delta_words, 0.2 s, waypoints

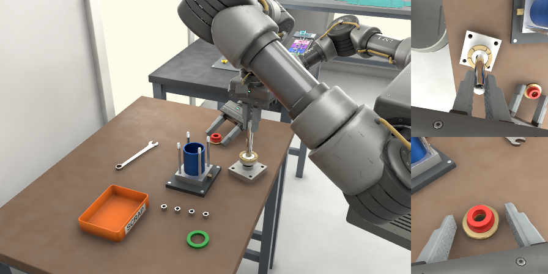R 35 643 1042, -69 50 -52, -60 0 80, 66. L 116 506 874, 0 100 0, -79 0 62, 15. Base. Camera 658, 0 53 85, 100 0 0

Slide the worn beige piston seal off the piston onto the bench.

R right 1 up 19 near 1 L left 1 close 15 B500500500
